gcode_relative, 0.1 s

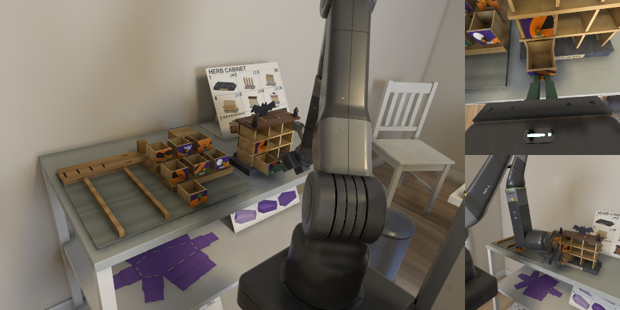R 427 -260 49, 71 0 -71, -1 -100 0, 10. Base. Camera -162 448 547, 68 -58 -45, -62 -78 7

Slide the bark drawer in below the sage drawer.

G91 G1 X13.3 Y0.1 Z-0.8 A0.0 B0.0 C0.0 S0.2
